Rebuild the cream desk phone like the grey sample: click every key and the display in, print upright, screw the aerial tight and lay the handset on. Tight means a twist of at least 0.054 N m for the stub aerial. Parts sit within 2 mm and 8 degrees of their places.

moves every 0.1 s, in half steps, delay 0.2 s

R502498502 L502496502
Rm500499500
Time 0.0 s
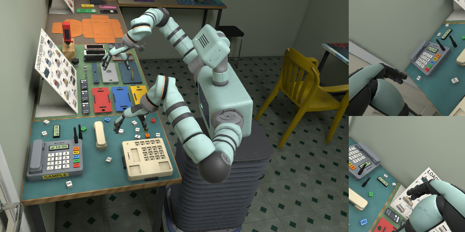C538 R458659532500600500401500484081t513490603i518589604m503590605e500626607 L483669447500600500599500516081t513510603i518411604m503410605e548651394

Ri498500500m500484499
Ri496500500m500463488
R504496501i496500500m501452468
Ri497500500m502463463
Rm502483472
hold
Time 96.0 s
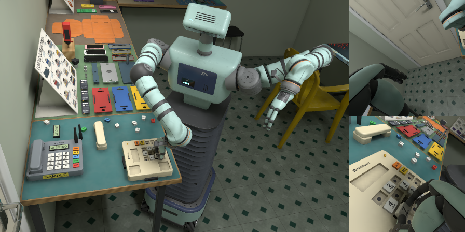C538 R509723469483597482474513596010t515523591i515554592m505538553e486650508 L605654458500600500555500583081t513510603i518411604m503410605e667620531

R502500510501500497500
R498500507507498491500
R497500503512498482500
R497500503515498477500
R496500501515498477500
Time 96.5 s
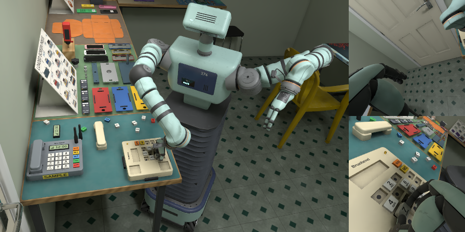C538 R510724469488598486474511596010t515523591i515554592m505538553e485651508 L605654457500600500555500583081t513510603i518411604m503410605e667620531

R497498503
R498498505503500497500
R500496504
hold
Rt501507497i501492497
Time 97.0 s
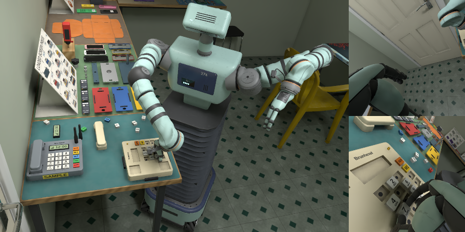C538 R510724469500600494474505596010t515523591i515554592m505538553e484653508 L605654457500600500555500583081t513510603i518411604m503410605e667620531

Rt500503499i500497499
Rt500499500i500501500
Rt500498500
Rt500498500i500502500
Rt500497500i500503500
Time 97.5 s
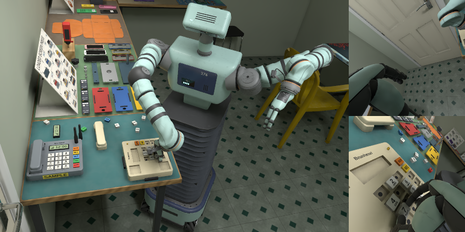C538 R510724469500600494474505596012t515522591i515554592m505538553e484653508 L605654457500600500555500583081t513510603i518411604m503410605e667620531

Rt500497500i500503500
hold
R499496503t499500500i499502500m500499503
R499490503504500499500i499501499m500500505
R499482503506498500500t499504499i499496499m500499509
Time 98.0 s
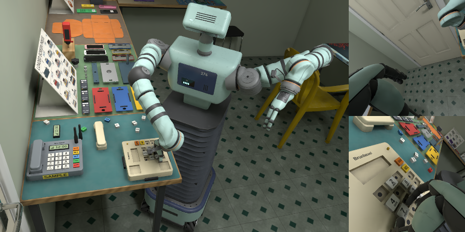C538 R510724470500600494474505596017t515518591i515558592m505538553e484653508 L605654458500600500555500583081t513510603i518411604m503410605e667620531

R498484501507498502500t500509499i500494499
R497490499506500500500t501512499i501492500
R498494501t500502499i500499499
Rt500497500i500499500
R497500503t500498500i500496500
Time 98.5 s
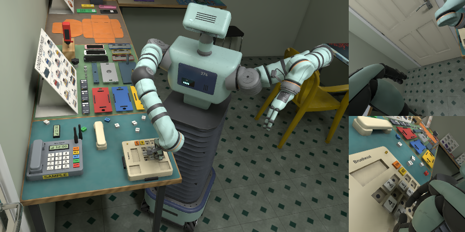C538 R509721469500600500474500596005t515527590i515552591m506537562e487652507 L605654458500600500555500583081t513510603i518411604m503410605e667620531

R497504503t500501501i500496501
R499508503t500503500i500496500
R499512503501500502500t500504500i500498500
R500514504t500504500
R500516504
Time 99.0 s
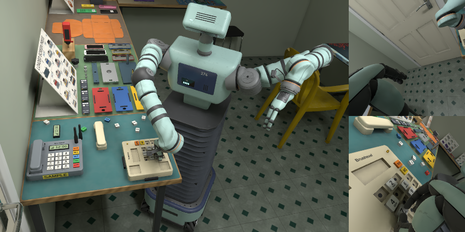C538 R509723469500600500474500596003t514527590i515548591m506537562e488654507 L605654458500600500555500583081t513510603i518411604m503410605e667620531

Rt500499500
Rt501503499i501496499m500500499
Rt501507497i501493497m500500497
Rt501508497i501492497
R498508501
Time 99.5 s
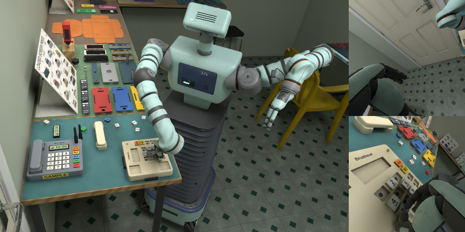C538 R509724469499600500474500597000t515529589i516547589m506537561e488655507 L605654458500600500555500583081t513510603i518411604m503410605e667620531

R498490501t500499502i499502502 L498496501
R497470508499502498500t499492502i498511504m500500502
R490450536499506498500t499485503i497518503m500499503
R482442569500508500500t499485502i498516502
R475456596500512500500t499490502m500500502
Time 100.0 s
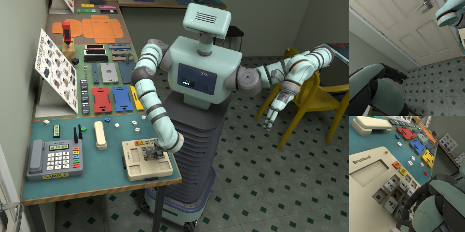C538 R509721470500600500475500597000t515530589i515549590m506537560e487653507 L605654457500600500555500583081t513510603i518411604m503410605e667620531

R470478610502516499500
R468492616502518499500t500498500
R468502616502518499500
R468506617504518499500
R468504617504518499500
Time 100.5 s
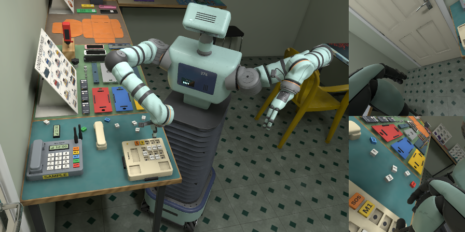C538 R501714497499600498488502599019t514517591i514562591m506536562e460643518 L605654458500600500555500583081t513510603i518411604m503410605e667620531

R468504617504518500500
R469506613504518500500
R473506601502514499500
R478504586502510499500
R482502565
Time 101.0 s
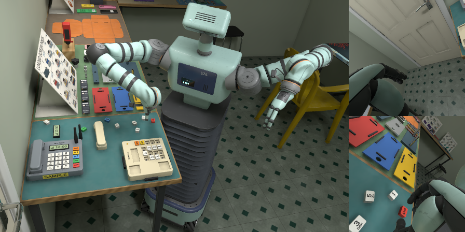C538 R492716531500600499505501600020t514517590i514562591m506536562e435647540 L605654458500600500555500583081t513510603i518411604m503410605e667620531

R489502543502504499500
R494500524
R499498509503502501500
hold
hold
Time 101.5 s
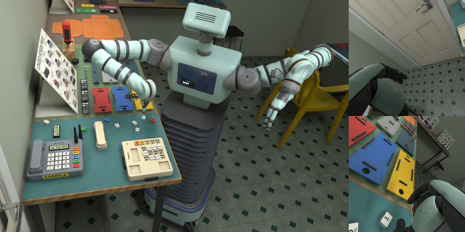C538 R490717541500600499509501600020t514517590i514562591m506536562e430647547 L605654458500600500555500583081t513510603i518411604m503410605e667620531

hold
hold
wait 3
R500516500
R500534500
R500546500499498498500
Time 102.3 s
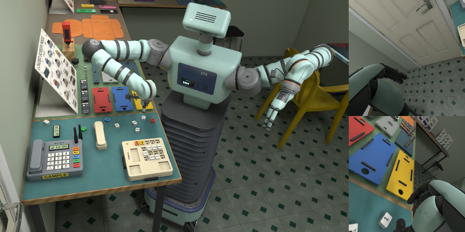C538 R490718540500600500509500600020t514517590i514562591m506536562e431649546 L605654458500600500555500583081t513510603i518411604m503410605e667620531

R501554502
R501546502
R499532503
R499516503
hold
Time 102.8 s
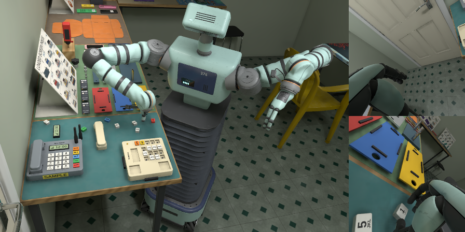C538 R490730540500600500508500600020t514517590i514562591m506536562e431656543 L605654458500600500555500583081t513510603i518411604m503410605e667620531

hold
Rt500503500i500497500
Rt500505500i500495500
hold
Ri501495500
Rt501502500i501495500
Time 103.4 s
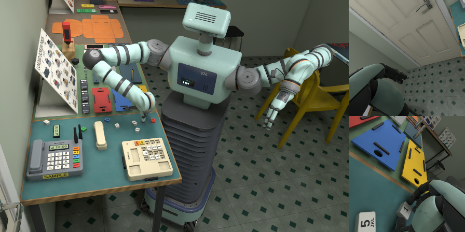C538 R490732540500600500508500600015t514520590i514558591m506536562e431657543 L605654458500600500555500583081t513510603i518411604m503410605e667620531

Rt501502500i501495500
Rt500499500i500499500
Rt500503498i500496498m500500498
Rt500507497i501493496m500500497
Rt500509497i501492496
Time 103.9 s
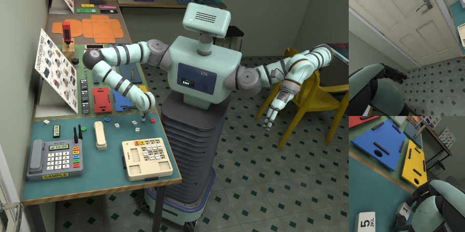C538 R490732540500600500508500600012t514521590i515554592m506536562e431657543 L605654458500600500555500583081t513510603i518411604m503410605e667620531

Rt501509497i502490496m500500497
Rt501510497m500500497
hold
Rm500500497
hold
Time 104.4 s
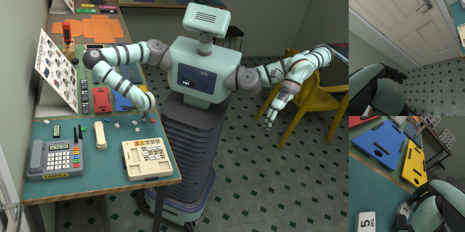C538 R490732540500600500508500600010t514523591i515554592m506537558e431657543 L605654458500600500555500583081t513510603i518411604m503410605e667620531

R501496502
R501478502t500510496m500500498
R500454496501498502500
R504432471503494503500
R507422441505490507500i502489495m500501498
R511436412505486509500
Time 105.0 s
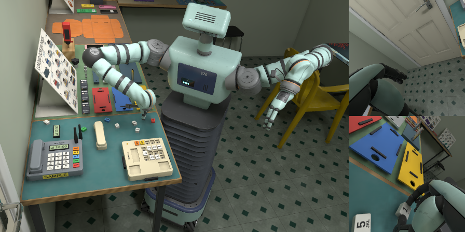C538 R490727540500600500508500600010t514523591i515554592m506537554e431654543 L605654458500600500555500583081t513510603i518411604m503410605e667620531

R514456387506484510500
R515472378506482510500
R516484376506482510500
R516494376504482511500
R516498376502480512500
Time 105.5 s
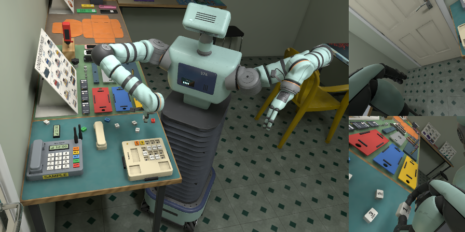C538 R493712514492600506495494600010t513523591i516554592m506538553e447643527 L605654457500600500555500583081t513510603i518411604m503410605e667620531

R514500376501480513500
R513506379501482513500
R510520393500486511500
R509532413499488509500t502509496i500489494
R506532448496490506500
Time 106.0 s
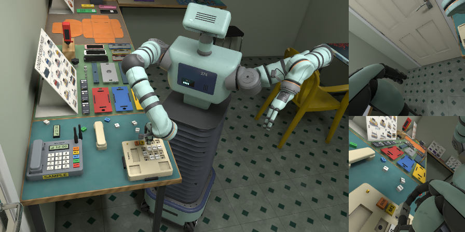C538 R497713476479597510479486597010t513523591i516554592m506538552e488646508 L605654458500600500555500583081t513510603i518411604m503410605e667620531

R504528481
R499520498
R498508501
R499502503
hold
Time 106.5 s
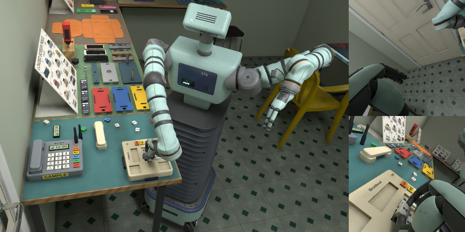C538 R498721466476597508474486596010t515523591i515554592m506538552e499657507 L605654458500600500555500583081t513510603i518411604m503410605e667620531

hold
hold
hold
hold
R498496507
hold
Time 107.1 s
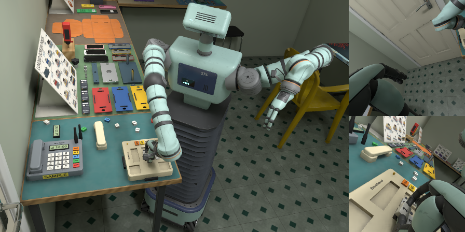C538 R498721466476597507474486596010t515523591i515554592m506538552e500658507 L605654458500600500555500583081t513510603i518411604m503410605e667620531

R498496507
hold
hold
hold
R498502505500498500500
R498508505502498499500
